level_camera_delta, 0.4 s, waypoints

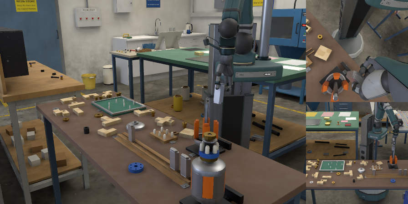R 258 293 1148, -47 79 -39, 61 61 50, 12, tips 18 55 118, 24 81 98, 4 83 104. Base. Camera 569, -1 29 96, 100 2 0

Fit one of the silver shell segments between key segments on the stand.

R507598503501501499488t502511493i500498500m500497500 B500500500
